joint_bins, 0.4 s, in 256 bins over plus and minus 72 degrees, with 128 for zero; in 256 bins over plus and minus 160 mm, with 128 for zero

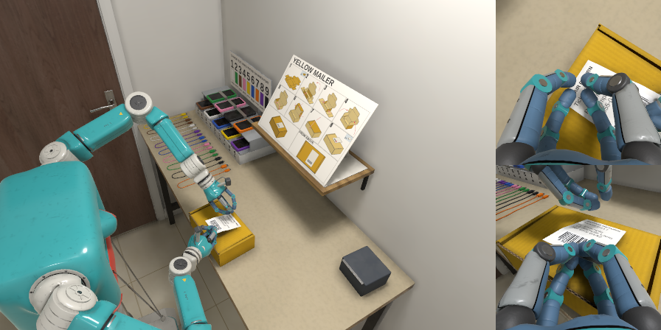R joints 49 45 -76 123 -23 -44 -138, 452 -24 958, 72 67 -20, 36 -60 -72, 0, tips 0 -6 122, 6 0 123, 0 6 122, -6 0 123. L joints 103 41 -107 99 -110 25 6, 541 19 982, 43 -49 -75, -16 -86 48, 13, tips 0 13 123, 13 0 123, 0 -13 123, -13 0 123. Torso joints 462. Base. Camera 258 -752 1900, 32 69 -65, 91 -42 0

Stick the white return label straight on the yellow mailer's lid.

131 129 127 129 136 127 128 0 128 128 128 128 128 129 128 128 128 128 128 128 130 121 128 121 140 132 122 27 128 128 128 128 128 128 128 128 128 128 128 128 128 128 128 128
